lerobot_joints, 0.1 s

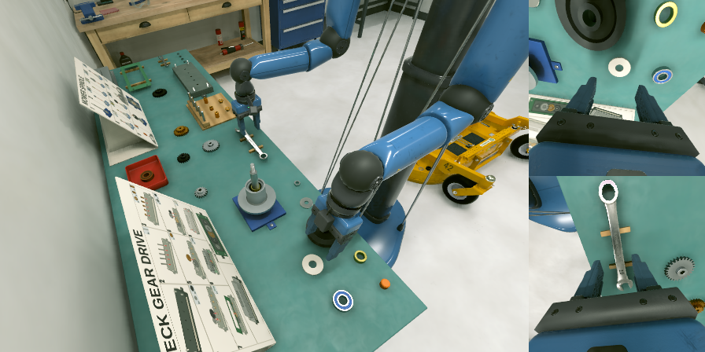R joints 11 -1 94 0 -92 79, 421 -279 77, 0 0 -100, 100 1 0, 50. L joints 4 -1 96 1 -79 -3, 493 238 104, 28 0 -96, -2 100 -1, 68. Torso joints 845. Base. Camera 720 439 673, -28 -60 -75, -87 49 -7
{"right_j1.pos": 10.5, "right_j2.pos": -1.3, "right_j3.pos": 93.5, "right_j4.pos": 0.0, "right_j5.pos": -92.4, "right_j6.pos": 79.0, "right_grip.pos": 53, "left_j1.pos": 3.8, "left_j2.pos": -0.7, "left_j3.pos": 96.0, "left_j4.pos": 1.3, "left_j5.pos": -79.2, "left_j6.pos": -2.9, "left_grip.pos": 72, "t1.pos": 845.0, "forward.pos": 0.0, "left.pos": 0.0, "turn_left.pos": 0.0}

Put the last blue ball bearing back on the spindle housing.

{"right_j1.pos": 10.5, "right_j2.pos": -1.3, "right_j3.pos": 93.5, "right_j4.pos": -0.1, "right_j5.pos": -92.4, "right_j6.pos": 79.0, "right_grip.pos": 53, "left_j1.pos": 10.8, "left_j2.pos": 7.6, "left_j3.pos": 83.1, "left_j4.pos": 0.1, "left_j5.pos": -84.3, "left_j6.pos": 0.1, "left_grip.pos": 72, "t1.pos": 845.0, "forward.pos": -0.2, "left.pos": 0.0, "turn_left.pos": 0.0}
